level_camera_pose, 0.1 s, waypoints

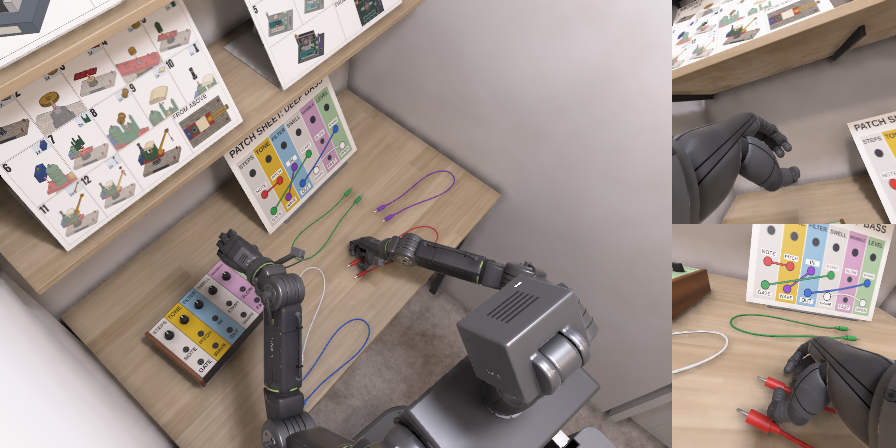R 132 1378 691, -41 88 -23, -48 0 88, 12, tips 14 22 90, 15 57 91, 5 37 62, -8 34 56, -18 33 50. L -156 1060 576, -19 74 65, 81 49 -32, 22, tips 13 -22 104, 18 -57 105, 3 -57 105, -10 -57 102, -23 -59 92. Base. Camera 2187, 5 86 51, 100 -6 0
R533845423459588477452500588012t500500500i500500500m500500500r500500500l500500500 L461765394481574565581549468022t500500500i500500500m500500500r500500500l500500500 B500500500

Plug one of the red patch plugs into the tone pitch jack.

R533846423458588477452500588012t500499500m500499500
